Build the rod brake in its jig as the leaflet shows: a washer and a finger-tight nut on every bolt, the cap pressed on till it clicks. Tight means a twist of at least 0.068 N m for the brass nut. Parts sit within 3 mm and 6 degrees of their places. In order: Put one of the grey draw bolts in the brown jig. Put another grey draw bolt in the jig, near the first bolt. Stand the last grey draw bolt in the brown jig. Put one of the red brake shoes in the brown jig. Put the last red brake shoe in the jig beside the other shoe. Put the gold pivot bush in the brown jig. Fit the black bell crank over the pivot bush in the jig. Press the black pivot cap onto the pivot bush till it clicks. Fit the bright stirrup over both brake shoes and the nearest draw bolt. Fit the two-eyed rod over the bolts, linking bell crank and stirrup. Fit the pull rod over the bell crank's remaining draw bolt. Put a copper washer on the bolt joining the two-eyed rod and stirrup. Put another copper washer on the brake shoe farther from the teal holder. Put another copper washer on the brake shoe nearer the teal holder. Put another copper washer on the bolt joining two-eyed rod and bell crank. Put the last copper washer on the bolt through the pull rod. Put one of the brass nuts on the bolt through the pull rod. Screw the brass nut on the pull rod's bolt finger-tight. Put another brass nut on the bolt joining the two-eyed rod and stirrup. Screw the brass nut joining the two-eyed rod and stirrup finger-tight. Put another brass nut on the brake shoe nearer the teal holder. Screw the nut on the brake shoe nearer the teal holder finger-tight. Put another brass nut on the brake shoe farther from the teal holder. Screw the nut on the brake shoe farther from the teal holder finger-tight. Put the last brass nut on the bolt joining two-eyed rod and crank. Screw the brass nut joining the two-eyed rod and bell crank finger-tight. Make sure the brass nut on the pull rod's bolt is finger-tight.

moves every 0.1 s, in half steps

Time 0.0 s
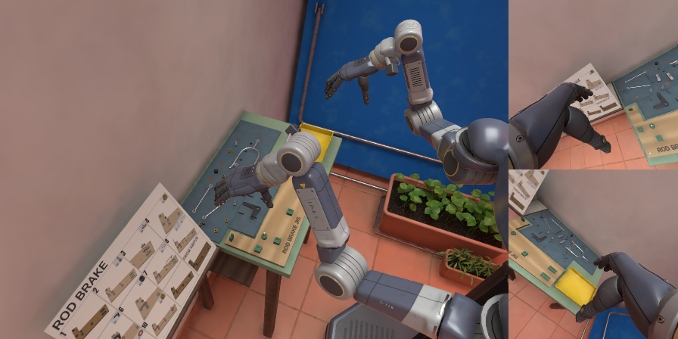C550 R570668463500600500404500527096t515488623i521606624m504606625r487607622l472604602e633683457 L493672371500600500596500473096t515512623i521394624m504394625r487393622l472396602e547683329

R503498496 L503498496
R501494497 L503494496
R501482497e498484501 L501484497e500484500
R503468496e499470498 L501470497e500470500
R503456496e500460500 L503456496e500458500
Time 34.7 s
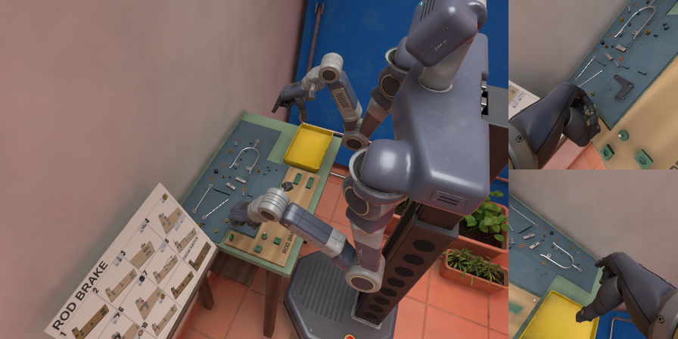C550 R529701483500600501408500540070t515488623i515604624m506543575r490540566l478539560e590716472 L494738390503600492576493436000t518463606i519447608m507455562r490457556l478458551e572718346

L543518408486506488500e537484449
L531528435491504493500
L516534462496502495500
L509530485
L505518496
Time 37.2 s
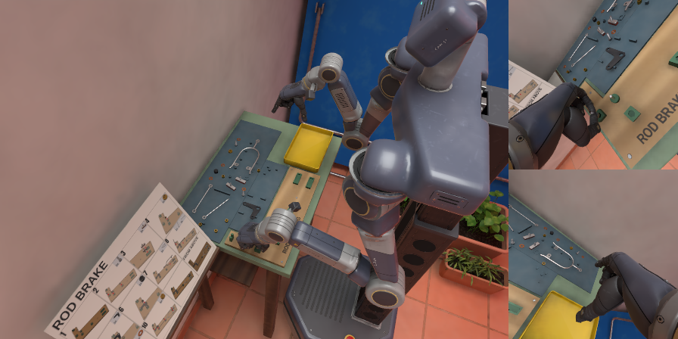C550 R528701483500600501408500540070t515488623i515604624m506543575r490540566l478539560e590716473 L499745377507599486577486438000t518463606i519447608m507455562r490457556l478458551e581713335

L503502497496486506500
L502506499
L502508499
L502506499
L500502500
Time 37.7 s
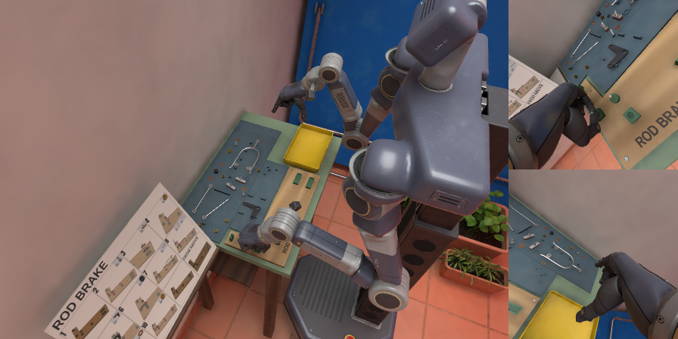C550 R529701483500600501408500540070t515488623i515604624m506543575r490540566l478539560e590716473 L500747377505599485580487442000t518463606i519447608m507455562r490457556l478458551e582712333

L499502503
L499502503501500502500
L500502500504500505500
L501502497510500509500
L503504497516500513500
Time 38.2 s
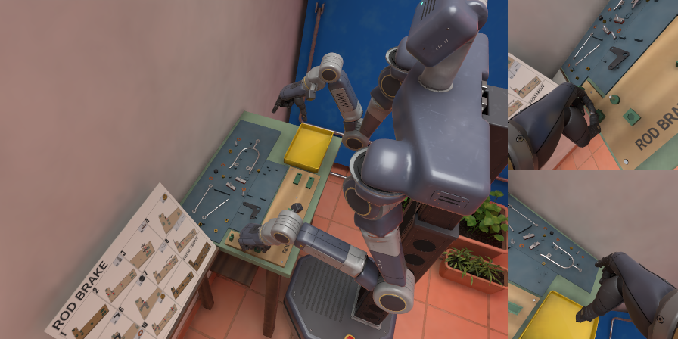C550 R529701483500600501408500540070t515488623i515604624m506543575r490540566l478539560e590716473 L499747377501600490580494441000t518464606i519448608m507455562r490457556l478458551e584711331

L505506496522500515500
L504504494524500516500
L502504495516500513500
hold
hold
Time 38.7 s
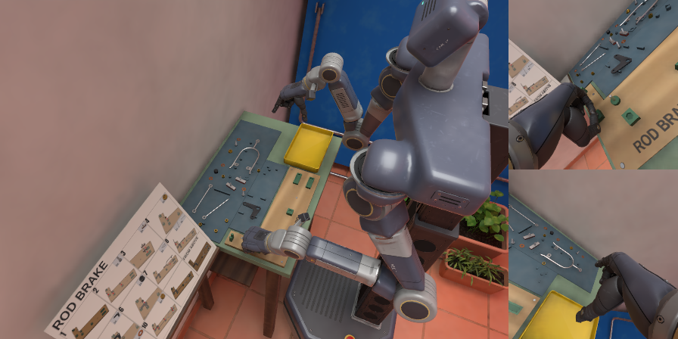C550 R529701483500600501408500540070t515488623i515604624m506543575r490540566l478539560e590716473 L500747377491600503580509441000t518464606i519448608m507455562r490457556l478458551e593704324

hold
hold
hold
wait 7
L500500500
Lt500496499
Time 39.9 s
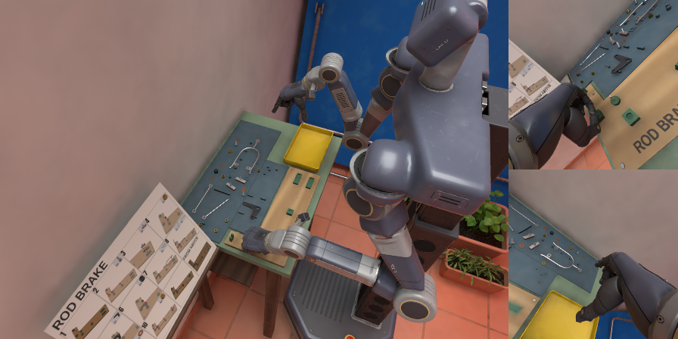C550 R529701483500600501408500540070t515488623i515604624m506543575r490540566l478539560e590716473 L500747377491600503580509441000t518464606i519448608m507455562r490457556l478458551e593704324

hold
hold
L502498499
Lt500496498
Lt500498499i500502499
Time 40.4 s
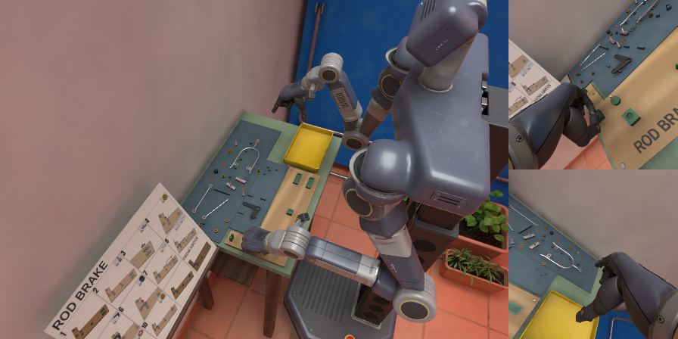C550 R529701483500600501408500540070t515488623i515604624m506543575r490540566l478539560e590716473 L499747377491600503580509441000t517464606i519448608m507455562r490457556l478458551e593704324

Lt500501500i500499500
Lt500502500i500498500
Lt500503501i500497500
Lt501505501i500496500
Lt500507501i499491500m500501504r500501502l500501502
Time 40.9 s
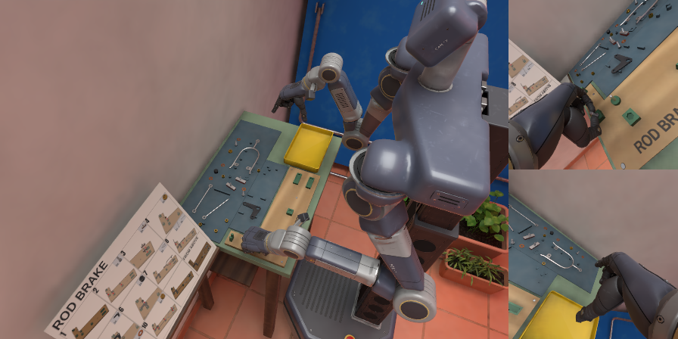C550 R528701483500600501408500540070t515488623i515604624m506543575r490540566l478539560e590716473 L499747377491600503580509441004t518468607i519444608m507455563r490457556l478458551e593704324

Lt500503500m500501506r500502506l500501503
Lt500500499i499494500r500501504l501503504
Lm500500506r500502506l501501505
Lm500500505r500501505l500500503
L502500499m500501505l500500503
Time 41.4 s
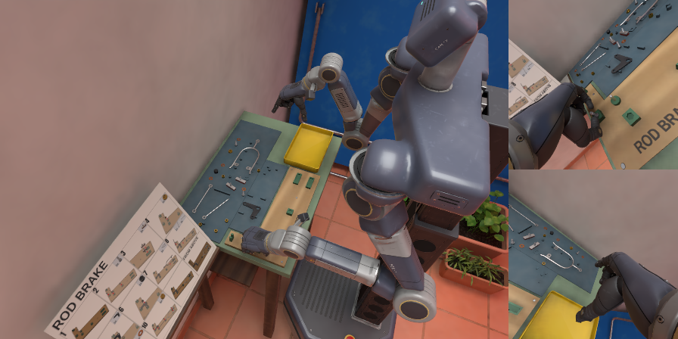C550 R528701483500600501408500540070t515488623i515604624m506543575r490540566l478539560e590716473 L499747377491600503580509441009t518470606i518436608m507456571r490460563l479461557e593704324

L502502499
L501502497r500500501
L500498496l500500501
L500488496r500500501
L501478497
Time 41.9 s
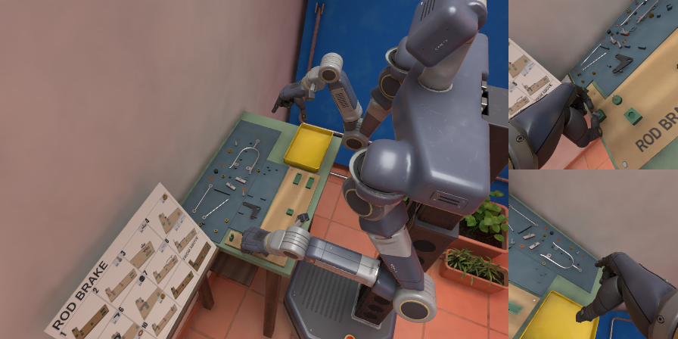C550 R528701483500600501408500540070t515488623i515604624m506543575r490540566l478539560e590716473 L499747377491600503580509441008t518470606i518436608m507457574r490460566l478461559e592704324

L499470498
L498466496
L501474497
hold
hold
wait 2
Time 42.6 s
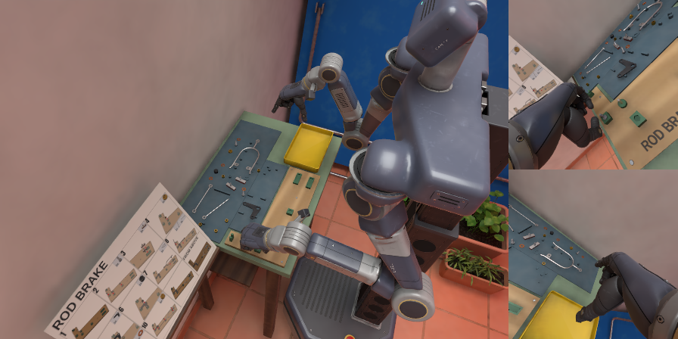C550 R528701483500600501408500540070t515488623i515604624m506543575r490540566l478539560e590716473 L499740376491600503580509441008t518470606i518436608m507457574r490460566l478461559e592705325

hold
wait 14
L497498519500504500500
L491498545500508500500
L484500579502512499500
L477500604502518499500
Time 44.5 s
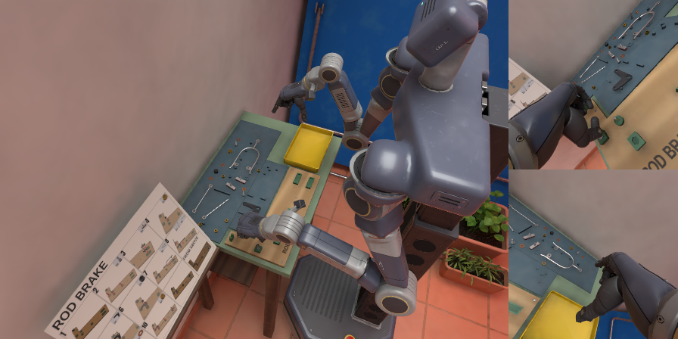C550 R529701483500600501408500540070t515488623i515604624m506543575r490540566l478539560e590716473 L496740386492600504577509437008t518470606i518436608m507457574r490460566l478461559e585710330

L474498618500520500500
L475498624500520500500
L475498624502520499500
L477498619502520499500
L481502602502518499500
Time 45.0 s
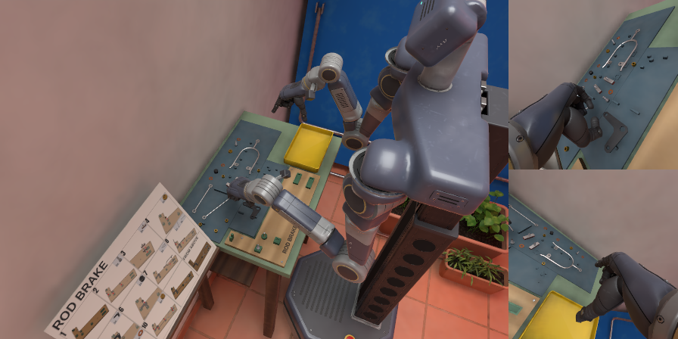C550 R528701483500600501408500540070t515488623i515604624m506543575r490540566l478539560e590716473 L489741422495600506562508422008t518470606i518436608m507457574r490460566l478461559e566719354

L484506579502514499500
L490514548
L495518524501502502500
L499512509
hold
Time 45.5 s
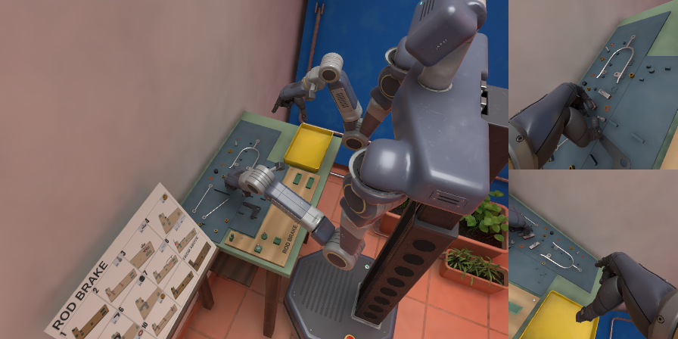C550 R529701483500600501408500540070t515488623i515604624m506543575r490540566l478539560e590716472 L486744432495600507558508419008t518470606i518436608m507457574r490460566l478461559e561719363

hold
hold
hold
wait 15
L503516497500496500500
L505532496502494499500
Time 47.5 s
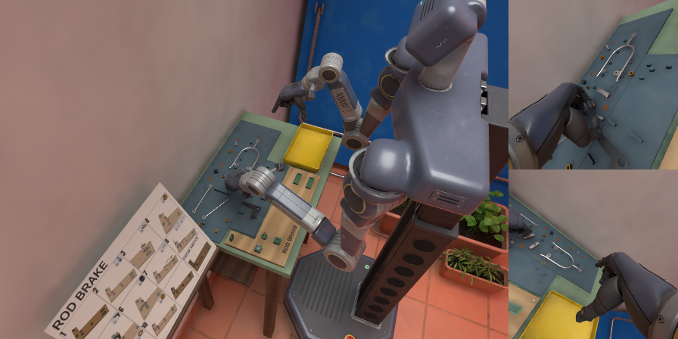C550 R529701483500600501408500540070t515488623i515604624m506543575r490540566l478539560e590716472 L486747432495600507560508420008t518470606i518436608m507457574r490460566l478461559e561719362

L506532498
L504522498501498502500
L502512499
hold
hold
Lt500496500i500505500
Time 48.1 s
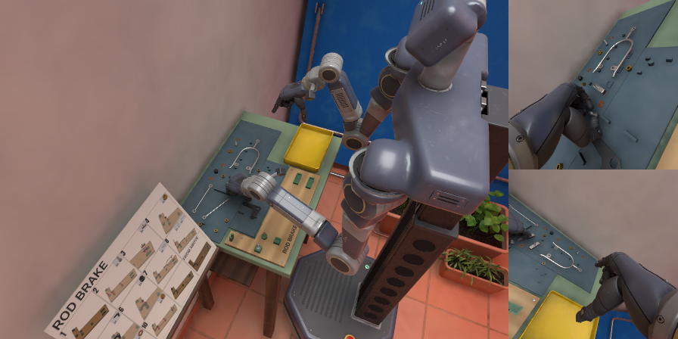C550 R529701483500600501408500540070t515488623i515604624m506543575r490540566l478539560e590716472 L487751432494600507561509421008t518470606i518436608m507457574r490460566l478461559e563720359

Lt500495500
Li501505500
Li501505500
Li501505500
Lt500499500i500505500
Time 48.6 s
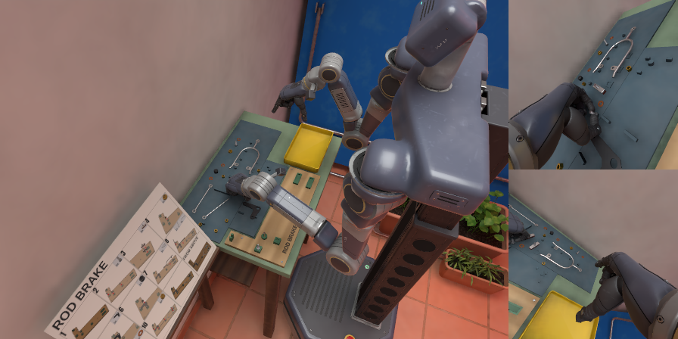C550 R529701483500600501408500540070t515488623i515604624m506543575r490540566l478539560e590716472 L487751432494600507561509421000t518464606i519444608m507457574r490460566l478461559e563720359

Lt500498500i500505499
Lt500497500
Lt500500499i500502499
Lt501497497i501503497m500500498r500500497l501500498
Li501504497m500500497
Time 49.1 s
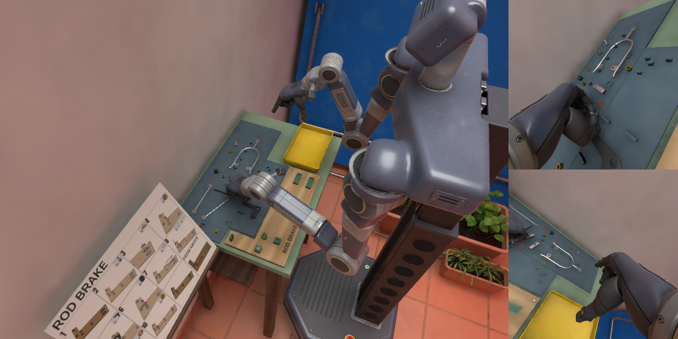C550 R529701483500600501408500540070t515488623i515604624m506543575r490540566l478539560e590716472 L487751432494600507561509421000t518464606i519447608m507457573r490460566l478461559e563720359

Lt500495498i501505498m500500497r500500497l501499497
Lm500500497r500500497
Lm500500497r500500497l501499498
Lt501496498m500500497r500500497l500500498
Lm500500497r500500497l500500498
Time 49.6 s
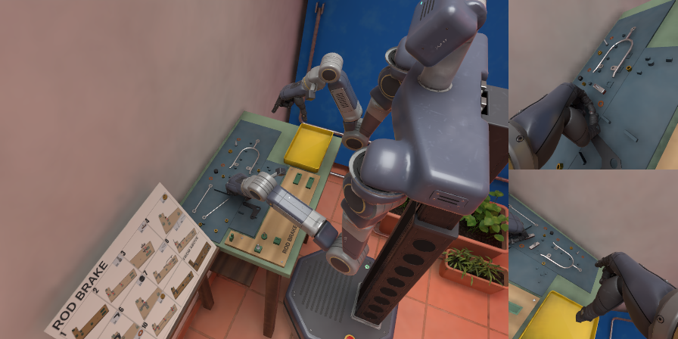C550 R529701483500600501408500540070t515488623i515604624m506543575r490540566l478539560e590716472 L487751432494600507561509421000t517464606i519448608m507457569r490460561l479460555e563720359

hold
Lm500500497r500499497l500499498
hold
L501492497
L502470495m500499498r499499498l500499498
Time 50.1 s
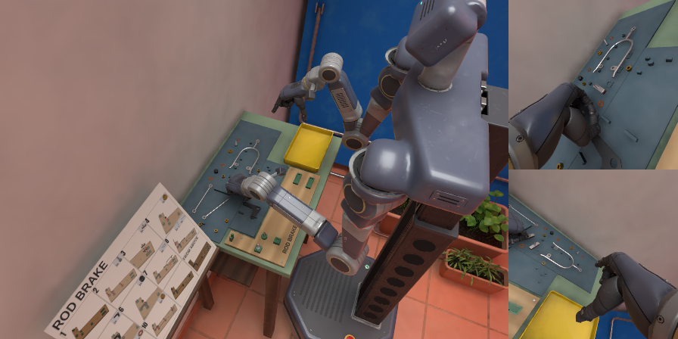C550 R529701483500600501408500540070t515488623i515604624m506543575r490540566l478539560e590716472 L487751432494600507561509421000t518464606i519448608m507457565r490459557l479459552e562720359

L508450488
L520440470497498497500
L534444446491494495500
L550468418489490494500
L561492398486488493500
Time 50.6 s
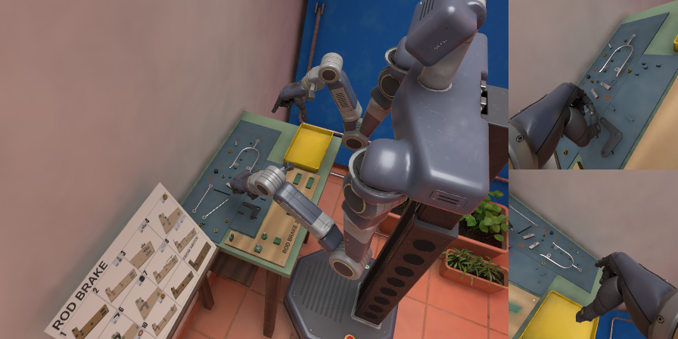C550 R529701483500600500408500540070t515488623i515604624m506543575r490540566l478539560e590716472 L492738423496600504563505423000t518464606i519448608m507456563r490458556l478458551e565719354

L564500390485488491500
L564502392484486489500e545476411
L563502394484486489500e546468410
L558506403487488490500e550462418
L544520425490492491500e546460435
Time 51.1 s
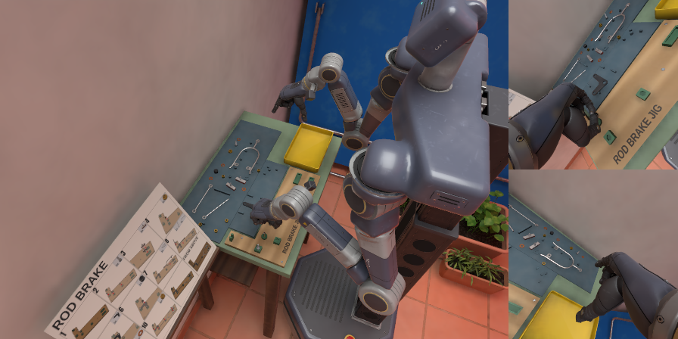C550 R529701483500600501408500540070t515488623i515604624m506543575r490540566l478539560e590716473 L511738391505599490573489432000t518464606i519448608m507456563r490458556l478458551e579712329

L529532451493496494500e536464452
L517534473497498497500e523476468
L510528487
L505514496
hold
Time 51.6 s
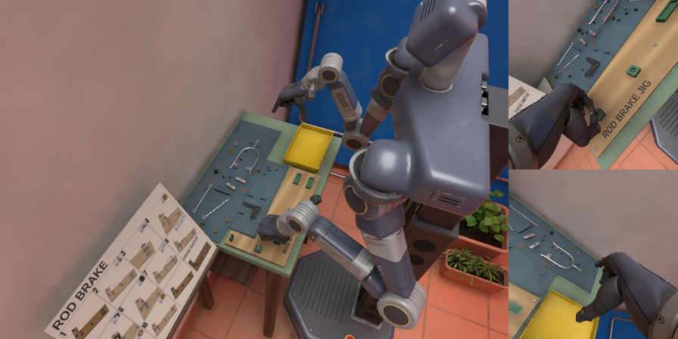C550 R528701483500600501408500540070t515488623i515604624m506543575r490540566l478539560e590716473 L515745384508599487574485434000t518464606i519448608m507456563r490458556l478458551e585706321

hold
hold
hold
hold
hold
hold
hold
L502500499
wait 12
L502498499499492503500
L502498499498484505500
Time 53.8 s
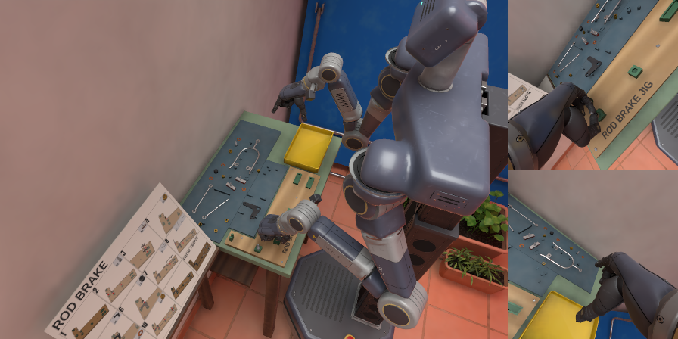C550 R528701483500600501408500540070t515488623i515604624m506543575r490540566l478539560e590716473 L515745384507599487577486438000t518464606i519448608m507456563r490458556l478458551e585706321

L503498501497482508500
L503500501496484506500
L502504499
L502508499
L502506499
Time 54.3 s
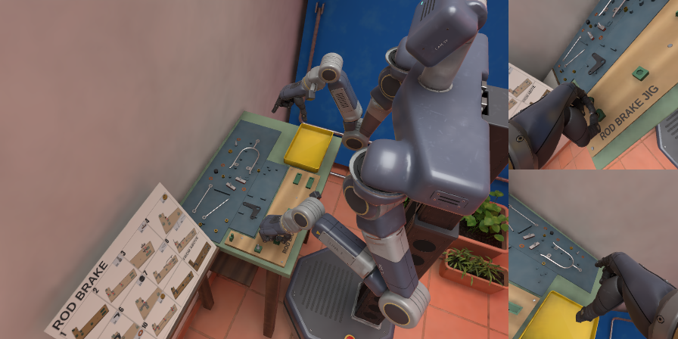C550 R528701483500600501408500540070t515488623i515604624m506543575r490540566l478539560e590716473 L515746384506599485582487445000t518464606i519448608m507456563r490458556l478458551e586705321

L502504499501500502500
L500502500
L501502502
L501502502
L500502500503500503500
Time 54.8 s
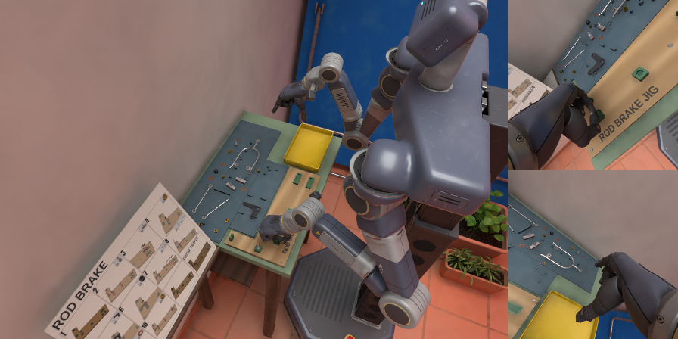C550 R529701483500600501408500540070t515488623i515604624m506543575r490540566l478539560e590716473 L515747385505599486583488445000t518464606i519448608m507456563r490458556l478458551e586705321

L501502497510500509500
L503504497518500512500
L504504494522498515500
L503504492522498517500
L502504495516500513500
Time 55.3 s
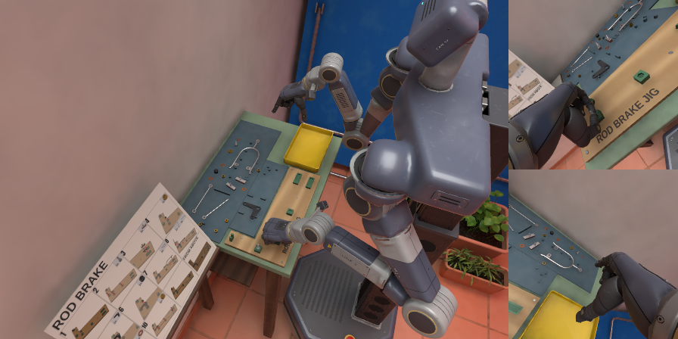C550 R529701483500600501408500540070t515488623i515604624m506543575r490540566l478539560e590716473 L515747384493600502583507445000t518464605i519448608m507456563r490458556l478458551e594696314

hold
hold
hold
hold
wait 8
L501498497
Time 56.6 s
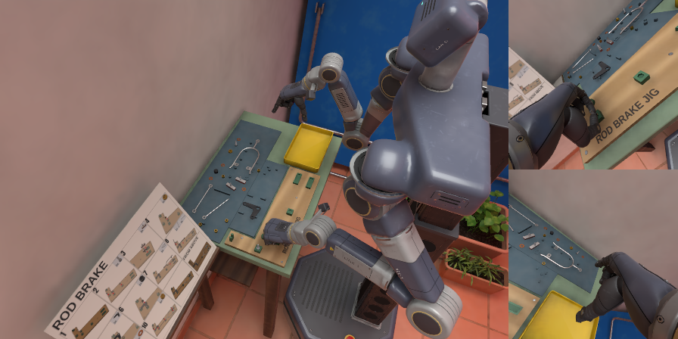C550 R529701483500600501408500540070t515488623i515604624m506543575r490540566l478539560e590716473 L515747384491600504583509445000t518464605i519448608m507456563r490458556l478458551e596694313

L499494498497500499500
L498492501490500491500
L499492503481500486500
L499492503478500483500
L501494502478500483500
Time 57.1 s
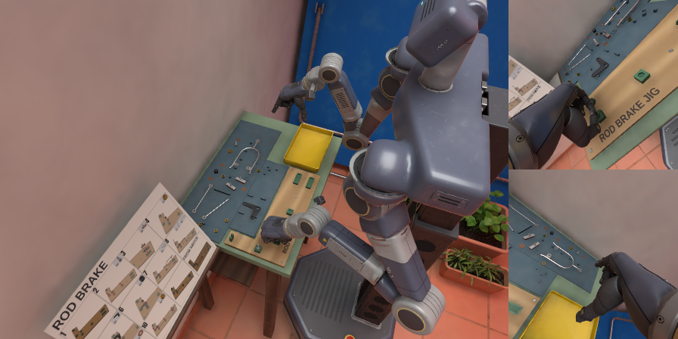C550 R529701483500600501408500540070t515488623i515604624m506543575r490540566l478539560e590716473 L515746384500600492583495445000t518464606i519448608m507456563r490458556l478458551e590701318

L503496501484500489500
L502498499
hold
hold
hold
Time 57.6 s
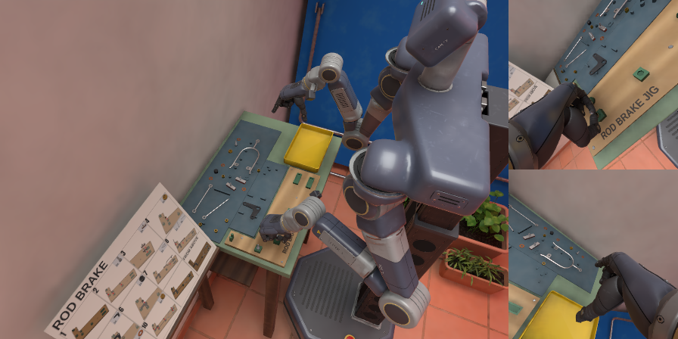C550 R529701483500600501408500540070t515488623i515604624m506543575r490540566l478539560e590716473 L515745384505599485583487445000t518464606i519448608m507456563r490458556l478458551e586705321

hold
hold
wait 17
L502500499508498494500
L504500498516496491500
L504504498510498493500
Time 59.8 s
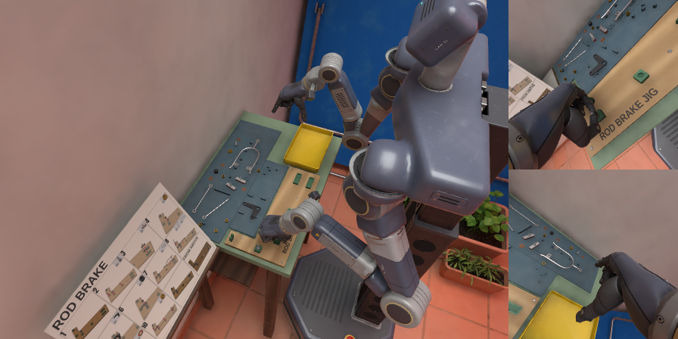C550 R528701483500600501408500540070t515488623i515604624m506543575r490540566l478539560e590716473 L515745384509599491583487446000t518464606i519448608m507456563r490458556l478458551e588705321

L502508499504500498500
L500506500
L502504499
L501502502
L501502502
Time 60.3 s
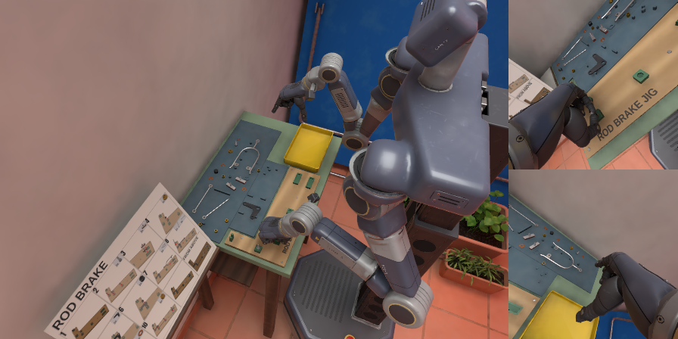C550 R528701483500600501408500540070t515488623i515604624m506543575r490540566l478539560e590716473 L515747384510599493583488446000t518464606i519448608m507456563r490458556l478458551e588705321

L501502502501500502500
L501502502503500503500t502496499i501504497r500499500
L502502499509500507500
L503502497516500513500e526462465
L505502496522500517500
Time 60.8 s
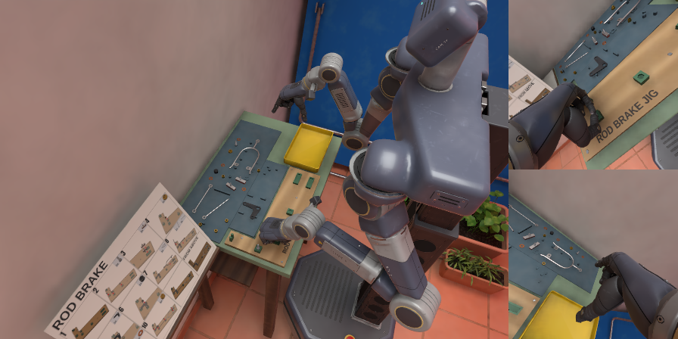C550 R529701483500600501408500540070t515488623i515604624m506543575r490540566l478539560e590716472 L515748385505600499583496445000t518465606i520448607m507456563r490457556l478458551e591700317

L505502496524500516500
L505500496516500511500
hold
hold
hold
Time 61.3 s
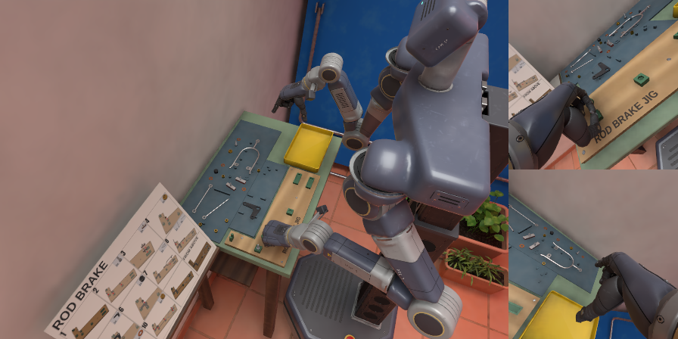C550 R529701483500600501408500540070t515488623i515604624m506543575r490540566l478539560e590716472 L515748384497599511583509445000t519464606i520448607m507456563r490457556l478458551e596693312

L502500499
hold
hold
hold
hold
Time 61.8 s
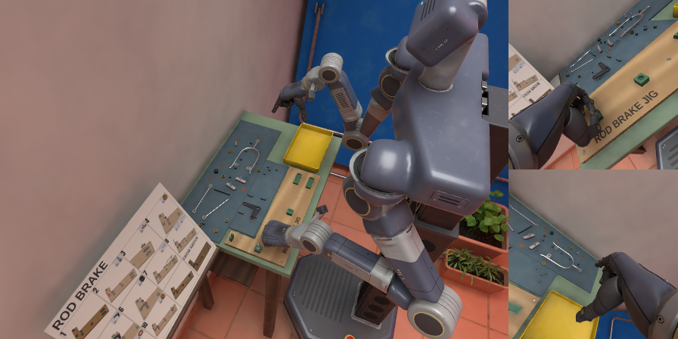C550 R529701483500600501408500540070t515488623i515604624m506543575r490540566l478539560e590716472 L515748384497599511583509445000t519464606i520448607m507456563r490457556l478458551e596693312

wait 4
Lt500497499i500503499
Lt500499500i500501500
Lt500501500i500499500
Lt500503500i500498500
Lt500504500i500497499
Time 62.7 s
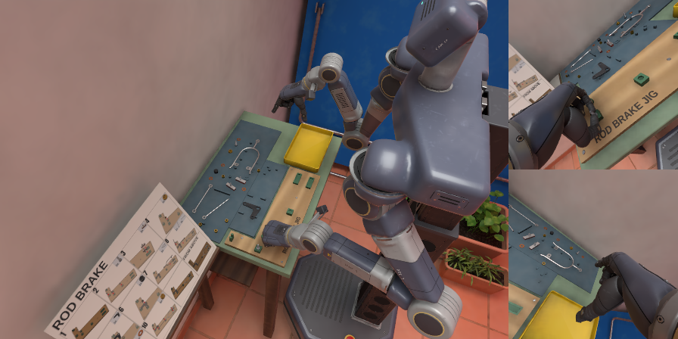C550 R529701483500600501408500540070t515488623i515604624m506543575r490540566l478539560e590716472 L515748384497599511583509445000t518466606i519446608m507456563r490457556l478458551e596693312

Lt501505500i500495499m500500501
Lt500505500i499491500m500501505r500503503l500501501
Lt500502500m500502507r500502506l501502505
Lt499500500m500501507r500501505l500502504
Li499498500m499500506r500500503l501501506
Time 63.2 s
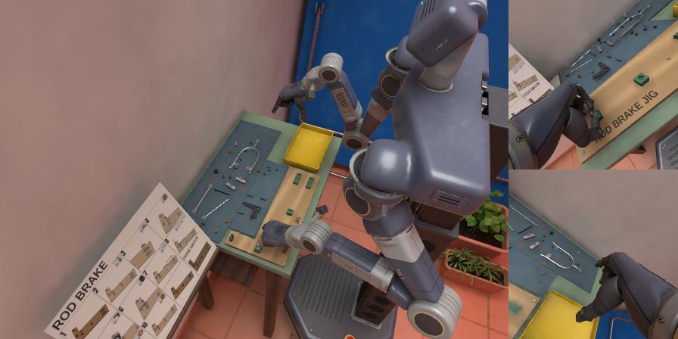C550 R529701483500600501408500540070t515488623i515604624m506543575r490540566l478539560e590716472 L515748384497599511583509445008t518470606i518437608m507457571r490459561l478460555e596693312

Lr500500502
Lr500500502l501501504
Lm500500501r500500502l500500502
L499498498r500500502
L499494498r500500502l500500501
L501484497r500500502
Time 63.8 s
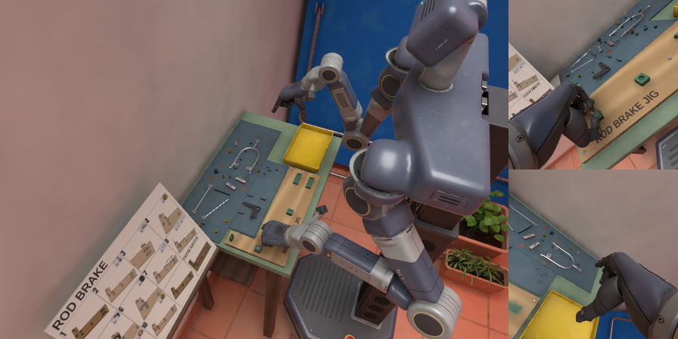C550 R529701483500600501408500540070t515488623i515604624m506543575r490540566l478539560e590716472 L515747384497599511583509445008t518470606i518436608m506457574r490460565l478461559e596693312

L500474496
L500468496
L500470496
L501482497
hold
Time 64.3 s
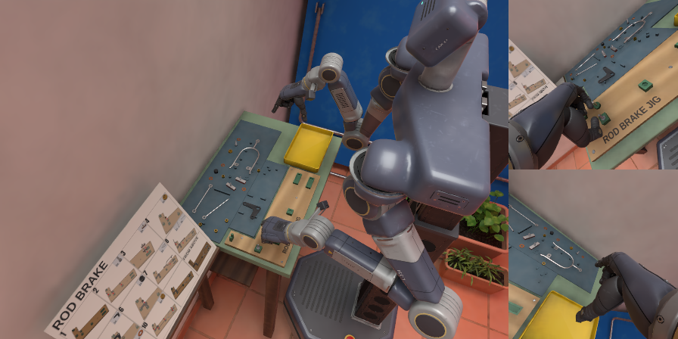C550 R529701483500600501408500540070t515488623i515604624m506543575r490540566l478539560e590716472 L515741383497599511583509445008t518470606i518436608m506457574r490460566l478461560e596692311

hold
hold
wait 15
R488512503501496502500t500504501i500498500 L487496486498502501500
R471526508501492502500t500515502i500490501 L469494470497506499500
R446544512501488502500t501517499i500488501 L448494450495514498500
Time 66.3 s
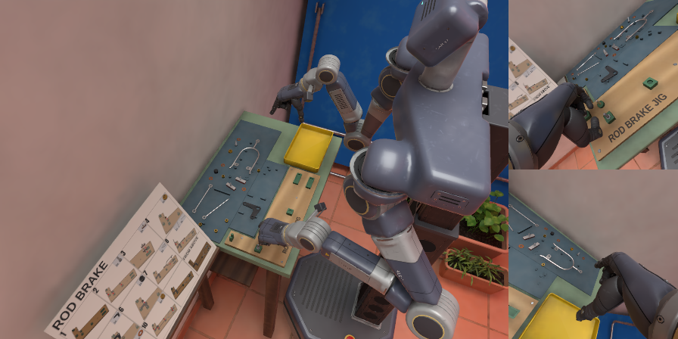C550 R525704484500600501407500537064t515493624i515600626m506543575r490540566l478539560e592717471 L511740380497599510582508443008t518470606i518436608m506457574r490460566l478461560e593693309

R426558516502482504500t500514495i500491500 L428490435493518499500e422490451
R415568519501478506500t500511488i500491491 L416486427491520499500e412480447
R412574523501478506500t501511485i500490486 L416484425491520499500e421488464
R412574523501478508500t501511488i501489483 L427484436494516501500e442500486
R412574523501478508500t501513493i501490489 L443486448496514500500e452498490
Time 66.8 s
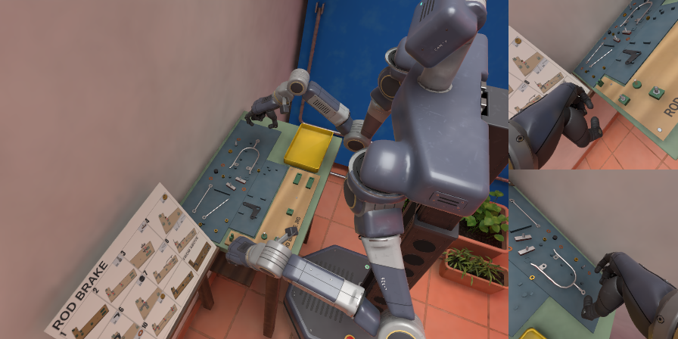C550 R502723489497600501402496518031t516515609i516580612m506543575r490540566l478539560e591717472 L490737361500600502571502429008t518470606i518436608m506457574r490460566l478461560e572690299

R414572524501480508500t501512497i501490495 L460490463496510500500
R416568523499480509500t501512499i501490499 L474494476496506502500e478502501
R430560519499484507500t501504500i501496500 L489496490e493508505
R445550515501488506500t500500498i501496498m500500498r500500498l501500498 L498498496e499506503
R465538509502492504500t499493500i500497500m500501500r500500499l501500500
